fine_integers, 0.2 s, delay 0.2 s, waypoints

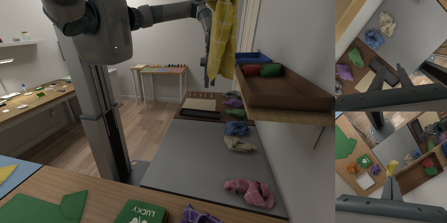R 590 -212 1456, 5 0 -100, 68 73 4, 2. L 560 192 1062, 0 0 -100, -64 -77 0, 41. Camera 591 -769 1377, -27 85 -46, 96 28 -5
59040,-21172,145562,11362,28738,284,233,56038,19200,106205,29517,-10710,-13,4065

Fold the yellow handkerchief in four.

56159,-22007,142562,15280,27068,193,0,56045,19233,106201,29519,-10712,-13,4065
